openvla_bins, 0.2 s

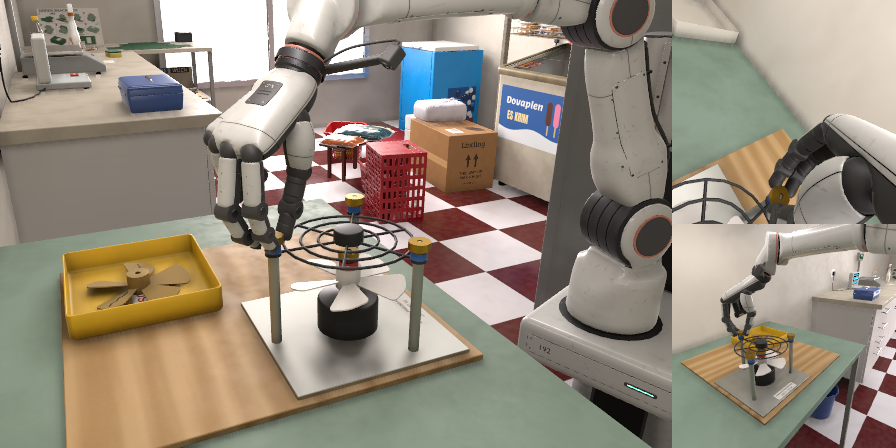R -77 9 730, 2 93 37, -64 29 -71, 15, tips 20 49 176, 34 84 177, 9 86 178, -14 59 81, -31 59 73. Base. Camera 1272, 0 -93 -37

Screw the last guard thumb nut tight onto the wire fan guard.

128 128 127 129 170 145 0 128 127 128 128 128 128 128 128 128 128 128 128 128 128 128 128 128 128
